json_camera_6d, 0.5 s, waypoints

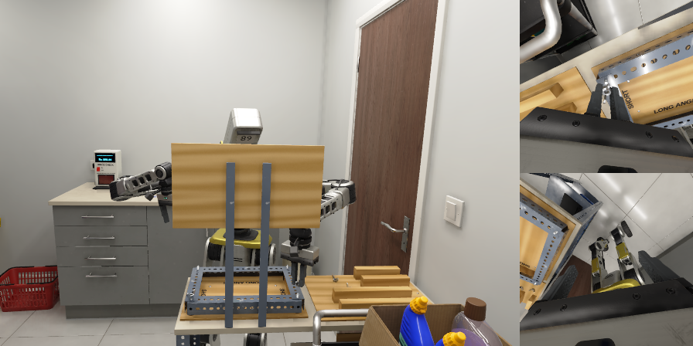R -334 192 1375, 16 96 24, -82 -1 58, 110. L 122 345 1092, -3 98 17, -85 -12 52, 15. Base. Camera 631, 3 -98 -17
{"right": {"position": [-0.334, 0.192, 1.375], "rotation": [-0.555, 0.288, -0.780, -0.817, -0.012, 0.577], "gripper": 0.110}, "left": {"position": [0.122, 0.345, 1.092], "rotation": [-0.533, 0.133, -0.836, -0.846, -0.116, 0.521], "gripper": 0.015}, "base": [0.000, 0.000, 0.000]}

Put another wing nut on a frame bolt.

{"right": {"position": [-0.334, 0.192, 1.375], "rotation": [-0.555, 0.288, -0.780, -0.817, -0.013, 0.577], "gripper": 0.110}, "left": {"position": [0.122, 0.377, 1.098], "rotation": [-0.532, 0.133, -0.836, -0.846, -0.116, 0.520], "gripper": 0.000}, "base": [0.000, 0.000, 0.000]}
